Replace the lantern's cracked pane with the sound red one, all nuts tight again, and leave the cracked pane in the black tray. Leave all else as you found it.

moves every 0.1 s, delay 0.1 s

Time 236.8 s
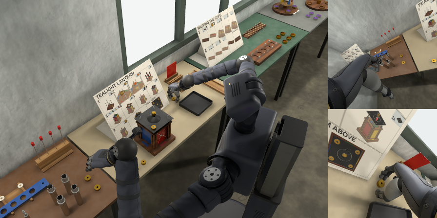C545 R511817595500600500438500578037t515520624i523571626m506571625r490540565l479539557e602740575 L445735408500600500589500455096t515512623i521394624m504394625r487393622l472396602e475746344

R499465496500507500500t500502500
R496454488500511500500
R493448477499514500500
R490448467499515499500
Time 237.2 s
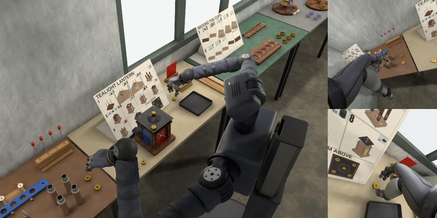C545 R510801591499600500447500585034t515522625i523571626m506572625r490540566l478539559e604737575 L445735408500600500589500455096t515512623i521394624m504394625r487393622l472396602e475746344

R488451459500516499500e470485502
R487457453500516499500e460484501
R486462449500516499500e454483499
R484466446500516499500
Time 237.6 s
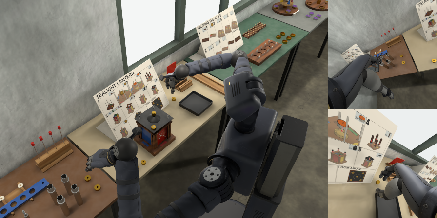C545 R505781573500600500469500595034t515522625i523571626m506572625r490540566l478539559e592732576 L445735408500600500589500455096t515512623i521394624m504394625r487393622l472396602e475745344

R483470444500516499500e442479490
R483474442499516499500e441468483
R483476441500516499500e442455474
R483479439500516500500e444450465
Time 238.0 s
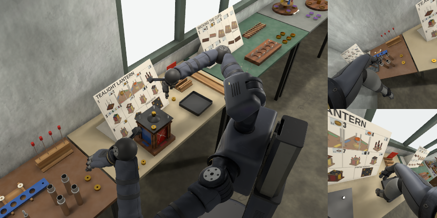C545 R498769549500600499492501600034t515522625i523571626m506572625r490540566l478539559e569722572 L444735408500600500589500455096t515512623i521394624m504394625r487393622l472396602e475745344

R483483438500516500500e448448456
R483486439500516499500e453448447
R483490439499516499500e458452438
R483495439499516500500e463461435
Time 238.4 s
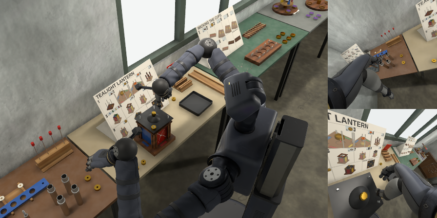C545 R491762523500600500516500599034t515522625i523571626m506572625r490540566l478539559e546700554 L445735408500600500589500455096t515512623i521394624m504394625r487393622l472396602e475745344

R484502441500515500500e466477438
R487511451500513500500e472490447
R491519469499510500500e479502467
R496517485499507500500
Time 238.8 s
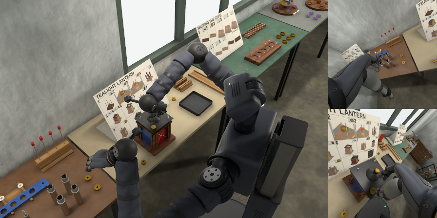C545 R484764500500600501536499593034t515522625i523571626m506572625r490540566l478539559e532689527 L444735408500600500589500455096t515512623i521394624m504394625r487393622l472396602e475746344

R499510495
hold
hold
hold
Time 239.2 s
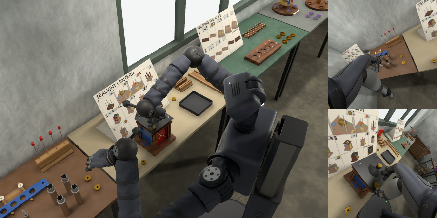C545 R484768498500600500541500591034t515522625i523571626m506572625r490540566l478539559e528691523 L445735408500600500589500455096t515512623i521394624m504394625r487393622l472396602e475745344

R500506500t500505500i500494500m500495500
R500513500
R500516499t500505500i500494500m500495500
R500514499t500505500i500494500m500495500
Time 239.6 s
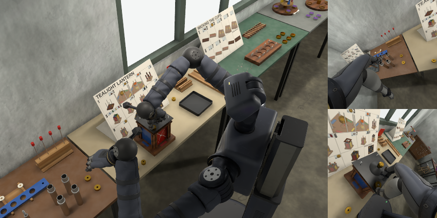C545 R484771498500600500540500591027t515526625i524567626m506568625r490540566l478539559e527693523 L445735408500600500589500455096t515512623i521394624m504394625r487393622l472396602e475745344

R500508500t500505500i500494500m500495500
Ri500494500m500495500
Rt500499500i500499500m500495500
Rt500505499i500496499m500498499
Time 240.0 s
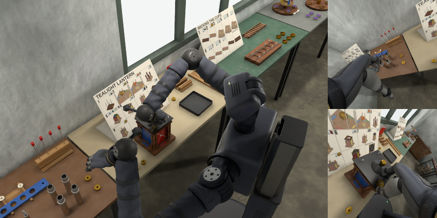C545 R483774497500600500540500592019t515529625i524562626m506562626r490540566l478539559e526695523 L445735408500600500589500455096t515512623i521394624m504394625r487393622l472396602e475745344

R500501500500499500500t501512497i499494498m500497498r500500498l501500499
R500501500500498500500t501517495i499492497m500495497r500500497l501500497
R500500500500496500500t501514496i499494498m500496498
R500500500500493500500t501512496r500500497
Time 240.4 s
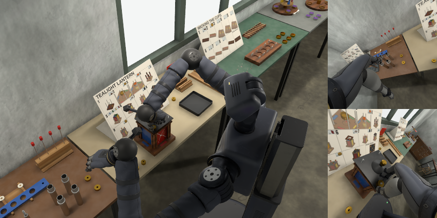C545 R483775497500600500538500592016t515530625i524561626m506562625r490540564l479539557e526695523 L444735408500600500589500455096t515512623i521394624m504394625r487393622l472396602e475745344

R500500501500484500500t501512497r500500497l500500498
R500500501500477500500l500500498
R500500501500475500500t500512497r500500497l500501498e509492507
R500500501500477500500r500500497l500501498
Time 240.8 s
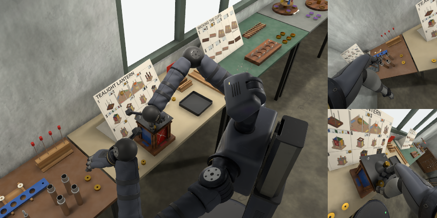C545 R483775497500600500514500599016t516530624i524561626m506562625r490540561l479540555e527693525 L445735408500600500589500455096t515512623i521394624m504394625r487393622l472396602e475745344

R500500500500486500500l500501498
Rt499514496i498493498m500495498r500501497l500501498
Rt499512497i498494498m500496499l500501498
Ri498493498
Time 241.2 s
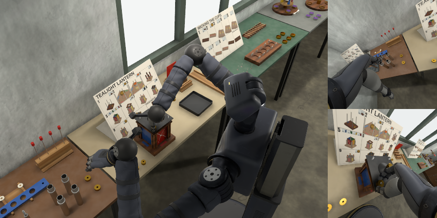C545 R483775497501600500496500600016t516530624i524561626m506562625r490541558l478541552e530691527 L445735408500600500589500455096t515512623i521394624m504394625r487393622l472396602e475745344

R500500501500498500500t499515496i499492498m500495498r499501499
R500500501500490500500t499511497i499493498m500496498
R501500501500480501500r499502499
R501500501499465501500t500513496m500495498
